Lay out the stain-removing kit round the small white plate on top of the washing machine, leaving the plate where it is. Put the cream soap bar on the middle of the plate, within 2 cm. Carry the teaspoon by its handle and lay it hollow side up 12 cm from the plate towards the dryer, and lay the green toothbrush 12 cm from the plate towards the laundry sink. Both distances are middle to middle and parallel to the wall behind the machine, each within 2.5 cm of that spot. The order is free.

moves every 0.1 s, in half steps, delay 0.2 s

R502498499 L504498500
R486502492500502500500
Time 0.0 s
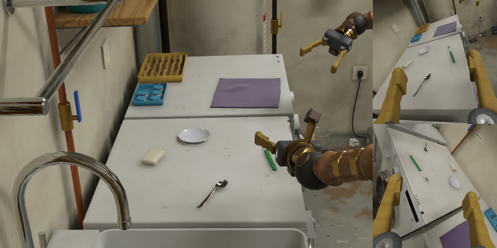C525 R593659692430531435428469562100e702622696 L548650552489517598599510509100e601604447

R460506482500504500500 L503498498
R427514465499510498500
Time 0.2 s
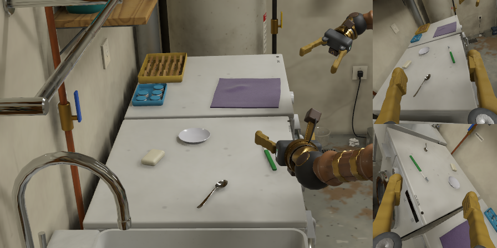C525 R593659692430531436428469563100e702622697 L548650552489517598599510509100e601604447

R402518457498518497500
R389520450494526494500
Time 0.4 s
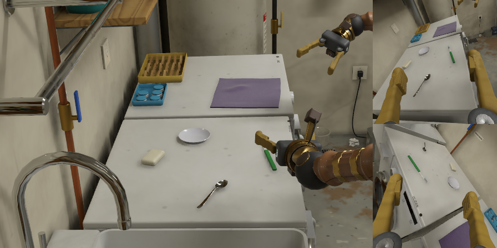C525 R589660690430531436429469563100e701622697 L548650552489517598599510509100e601604447

R385520448494534494500
R385520448493538495500
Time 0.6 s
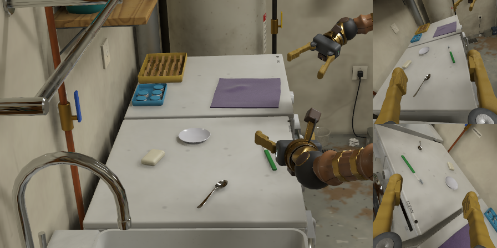C525 R578662686426532441433471569100e694623702 L548650552489517598599510509100e601604447

R385520448493540495500
R385520448491540496500
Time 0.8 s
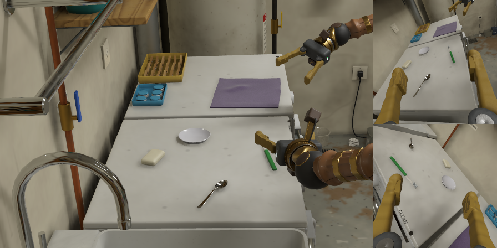C525 R567664681421532448440474576100e687623706 L548650552489517598599510509100e601604447

R385522448491540496500
R384520451491540496500
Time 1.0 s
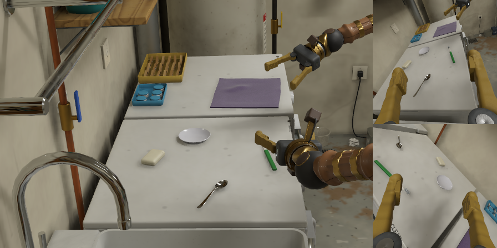C525 R560665678417532455447476581100e683623707 L548650552489517598599510509100e601604447

R384520451493540495500
R386522450494540494500
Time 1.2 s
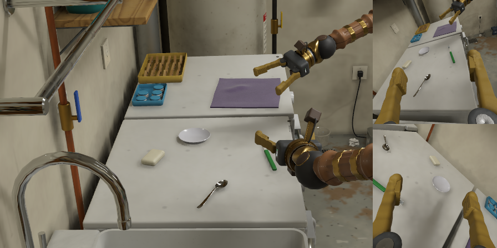C525 R550667674413532463456479587100e674624711 L548650552489517598599510509100e601604447

R388526449495540491500
R391524449494540490500
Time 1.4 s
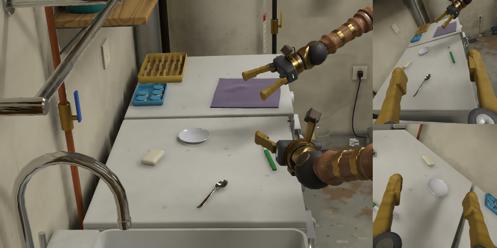C525 R539668670409532473466482592100e662625713 L548650552489517598599510509100e601604447

R391522449493538488500
R393520450494538485500e317526445
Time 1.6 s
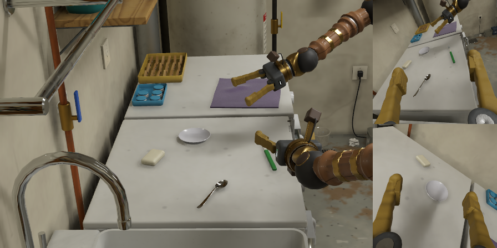C525 R527671664407535485479485596100e641628713 L548650552489517598599510509100e601604447

R394520452493538483500
R397522453492538482500
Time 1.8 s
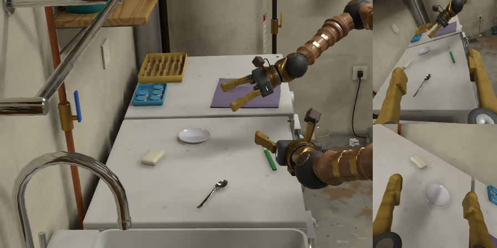C525 R517673660408538494489488599100e628629710 L548650552489517598599510509100e601604447

R397524453492538482500
R400528453490536483500
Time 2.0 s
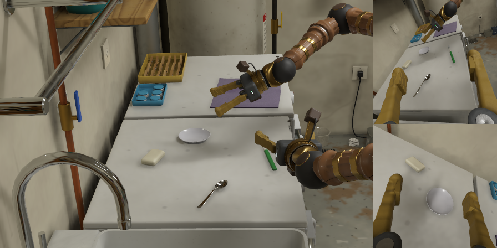C525 R508675657410543503499490600100e615631705 L548650552489517598599510509100e601604447

R401530455490536483500
R403534459488536484500
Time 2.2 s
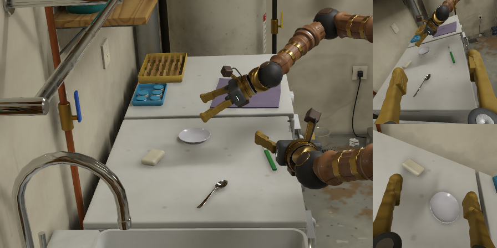C525 R499677653413548511509493599100e603632697 L548650552489517598599510509100e601604447

R404540460488538484500
R408546463488536486500
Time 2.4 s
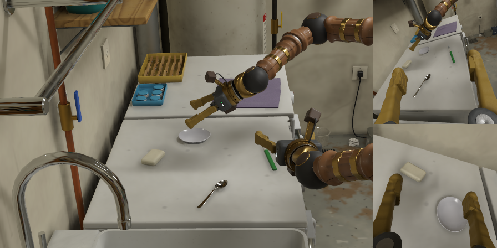C525 R490680649417553518519495598100e594632689 L548650552489517598599510509100e601604447

R410554464489532488500
R420554469491522492500
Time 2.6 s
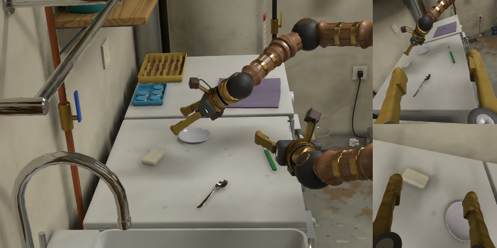C525 R482685646422557525529497596100e585634678 L548650552489517598599510509100e601604447

R436550477495514496500
R459534484
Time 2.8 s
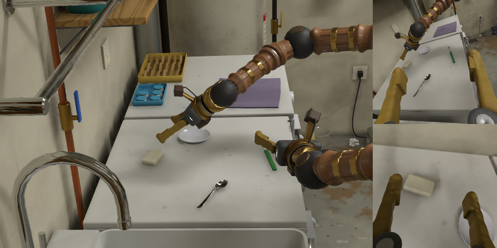C525 R474689643426561530537499593100e579636667 L548650552489517598599510509100e601604447

R483516494
R499504498
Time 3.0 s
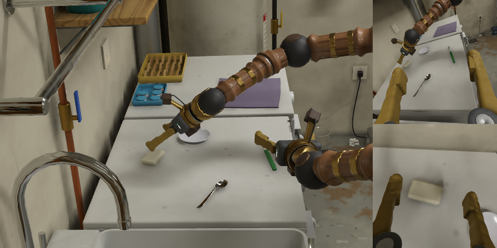C525 R469693642427561531539500592100e578637663 L547650552489517598599510509100e601604447

R507500501500500500500
hold
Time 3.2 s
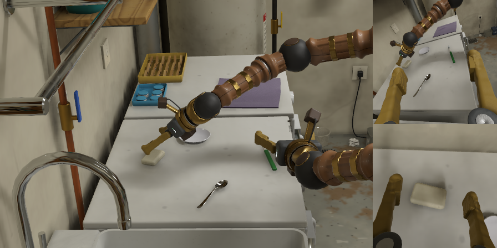C525 R467694642427561531539500592100e576639658 L548650552489517598599510509100e601604447

R509498500
hold
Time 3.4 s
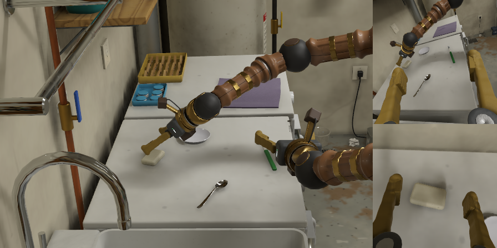C525 R467694641427561531539500592100e576639657 L548650552489517598599510509100e601604447

hold
R510496501
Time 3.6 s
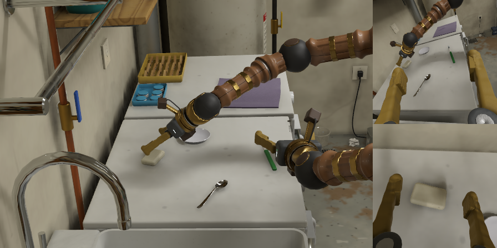C525 R467694641427561531539500592100e576639657 L548650552489517598599510509100e601604447

R510494501
hold
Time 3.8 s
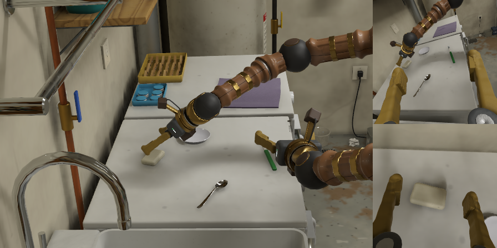C525 R467694641427561531539500592100e576639658 L548650552489517598599510509100e601604447

hold
hold
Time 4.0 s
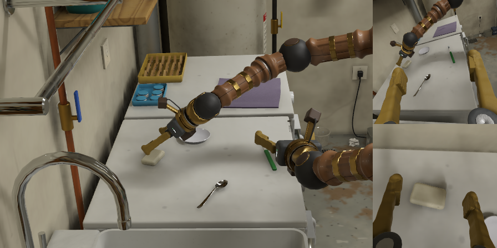C525 R468694642427561531539500592100e576639658 L548650552489517598599510509100e601604447

R504516500
R498534501
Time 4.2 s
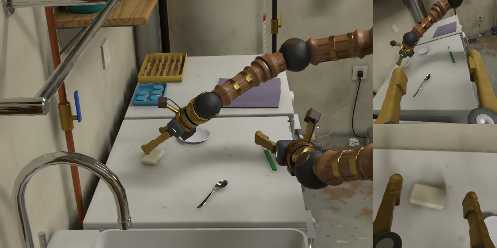C525 R468694642427561531539500592100e576639658 L548650552489517598599510509100e601604447

R497546499499500498500
R499542498
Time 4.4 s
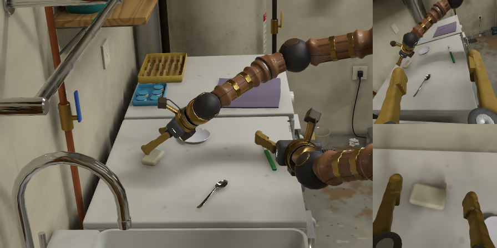C525 R467695642427561531539500592100e576639658 L548650552489517598599510509100e601604447

R505534497
R509524500
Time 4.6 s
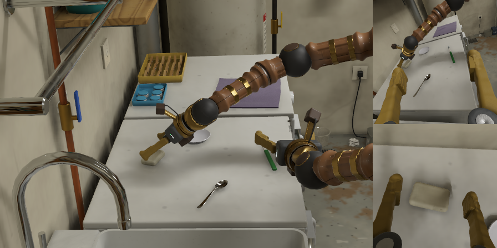C525 R465701642428562531539500592100e575642652 L547650552489517598599510509100e601604447

hold
R515504498
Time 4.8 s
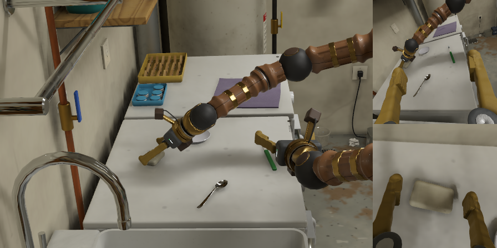C525 R465703642428562531540500592100e575643651 L548650552489517598599510509100e601604447

hold
hold
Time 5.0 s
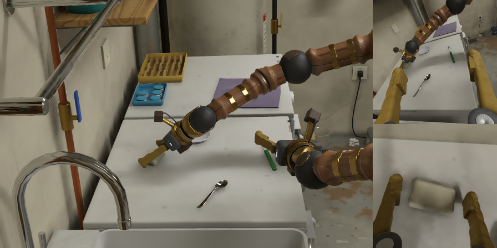C525 R464705642428562532540500592100e575645649 L548650552489517598599510509100e601604447

hold
hold
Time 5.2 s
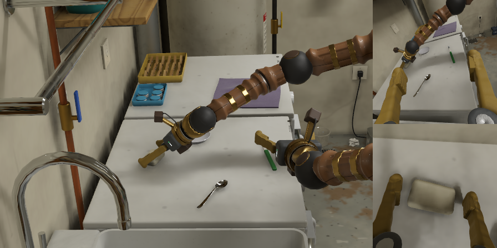C525 R464705642428562532540500592100e575645649 L548650552489517598599510509100e601604447

hold
hold
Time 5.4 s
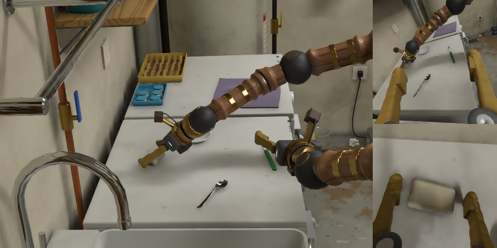C525 R464705642428562532540500592100e575645649 L548650552489517598599510509100e601604447

R517492493
hold
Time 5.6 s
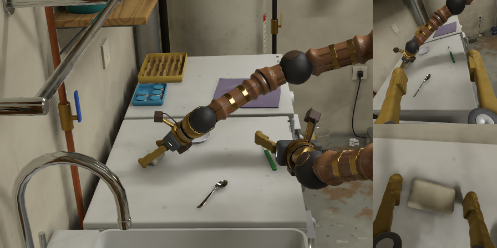C525 R464705642428562532540500592100e575645649 L548650552489517598599510509100e601604447

hold
hold
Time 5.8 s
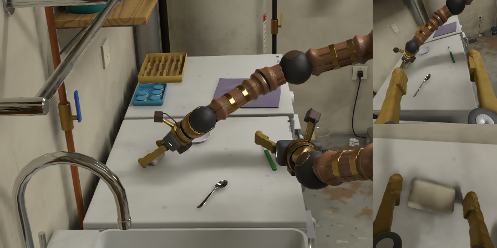C525 R464705642428562532540500592100e575645649 L548650552489517598599510509100e601604447

R518496495500498500460
R518496495500498500460
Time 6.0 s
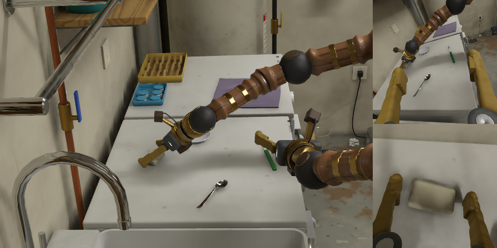C525 R464705642428562532540500592100e575645649 L548650552489517598599510509100e601604447

R518496495500498500460
R517494493500498500460
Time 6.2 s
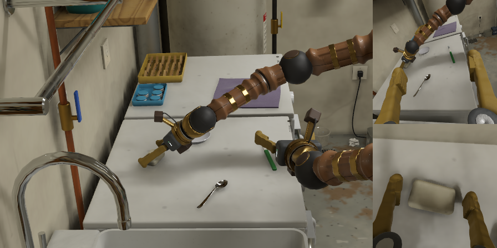C525 R464705642428562532540500592086e575645649 L548650552489517598599510509100e601604447

R517494493500500500490
R517494493500500500490
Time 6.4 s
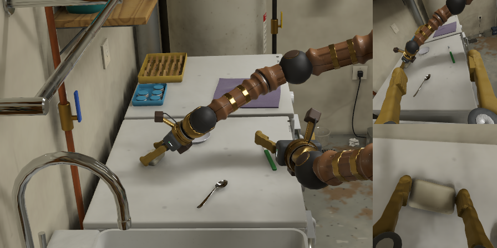C525 R464705642428561532540500592074e575645649 L548650552489517598599510509100e601604447

R517494493499498498490
hold
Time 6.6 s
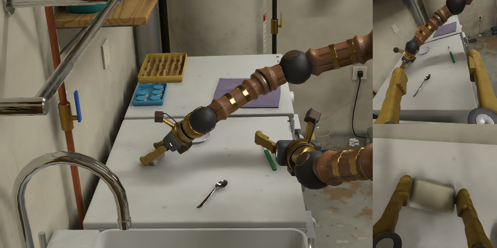C525 R464705642428561532540500592073e575645649 L548650552489517598599510509100e601604447

hold
R516494496
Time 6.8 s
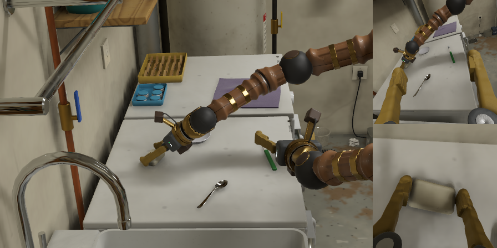C525 R465705642428562532540500592073e575645649 L548650552489517598599510509100e601604447

hold
hold
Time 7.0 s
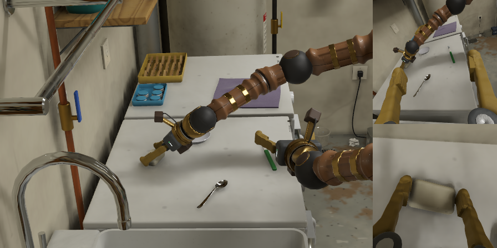C525 R465705642428562531540500592073e575645649 L548650552489517598599510509100e601604447

hold
hold
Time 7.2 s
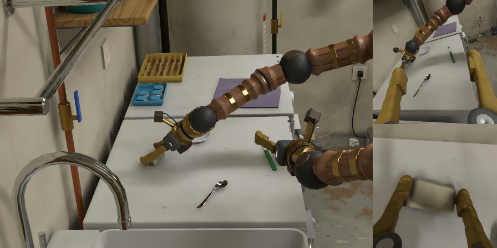C525 R464705642428562531540500592073e575645649 L548650552489517598599510509100e601604447

R516470496
R518444503498500501500
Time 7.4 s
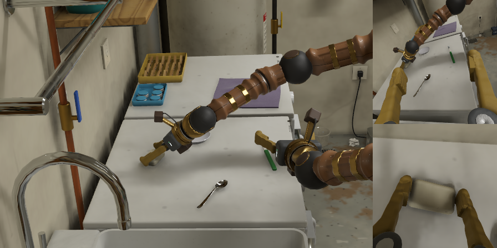C525 R464705642428562531540500592073e575645649 L548650552489517598599510509100e601604447

R531416522
R550412539e516468572
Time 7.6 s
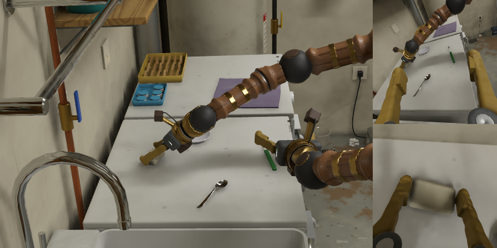C525 R465701642428562532540500592073e575643651 L547650552489517598599510509100e601604447

R571428561500498500500e531478595
R585454580e543488600
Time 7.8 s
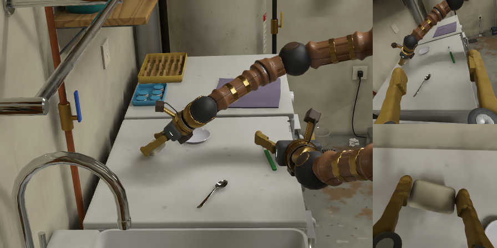C525 R467694645428561531540501592073e577639660 L547650552489517598599510509100e601604447

R592478597
R595490598
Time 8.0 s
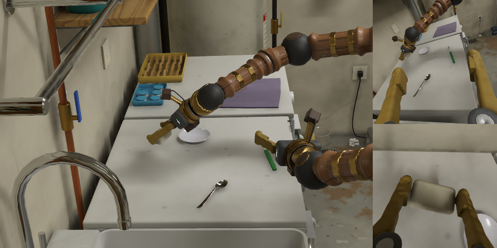C525 R474689651427561531540501592073e582636671 L548650552489517598599510509100e601604447

R594504596
R588514590
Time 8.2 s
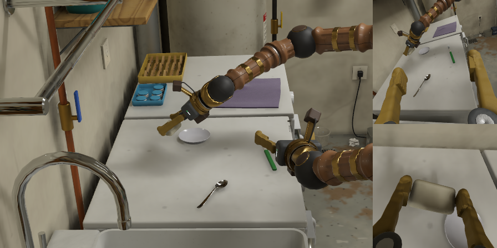C525 R480688658427561531539501592073e585636677 L548650552489517598599510509100e601604447

R574530573
R556538553
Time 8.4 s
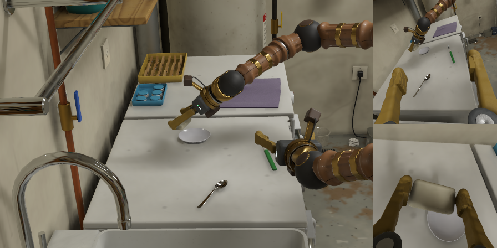C525 R489689667427561531540501592073e595635689 L548650552489517598599510509100e601604447

R533532530
hold
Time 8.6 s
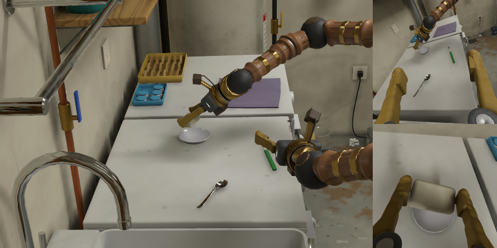C525 R493691672427561531540501592073e598635692 L548650553489517598599510509100e601604447

hold
hold
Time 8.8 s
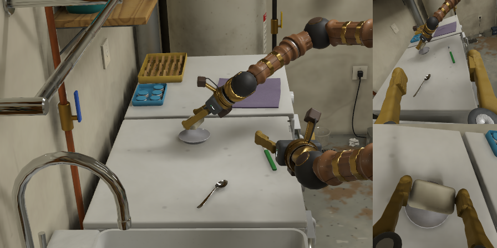C525 R495694674427561531540501592073e601636695 L548650552489517598599510509100e601604447

hold
hold
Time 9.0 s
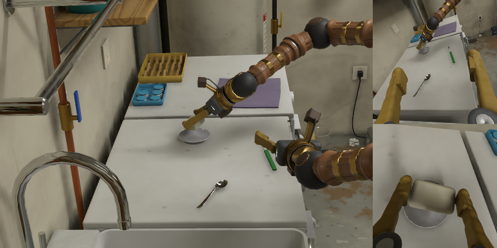C525 R495694674427561531540500592073e601636695 L548650552489517598599510509100e601604447

hold
R504500500
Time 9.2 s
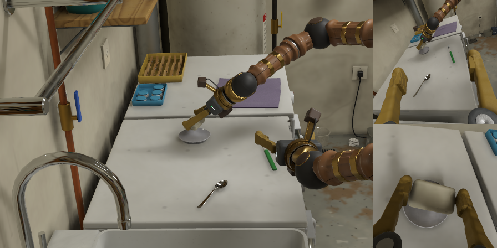C525 R495694674428561531540500592073e601636695 L548650552489517598599510509100e601604447

hold
hold
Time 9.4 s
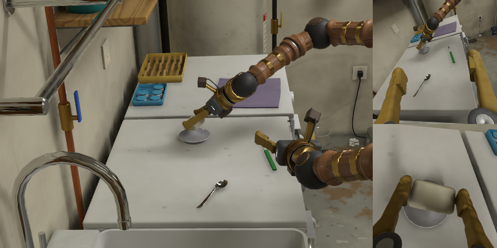C525 R495694674428561531540500592073e601636695 L548650552489517598599510509100e601604447

R503516498
R502534496
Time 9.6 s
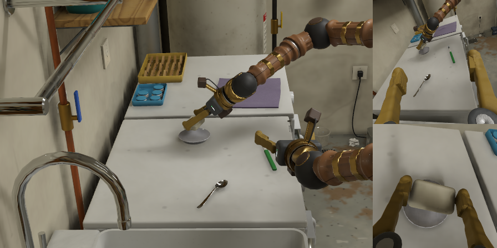C525 R495694675427561531540500592073e601636695 L548650552489517598599510509100e601604447

R503542494500498500500
R504536495
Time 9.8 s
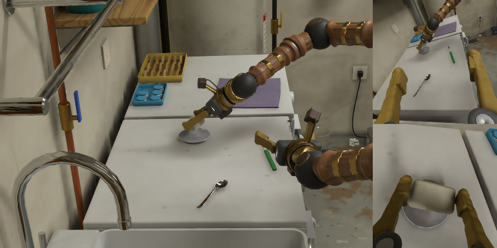C525 R495696674428562531540500592073e601636694 L548650552489517598599510509100e601604447

R503522498
L505498497
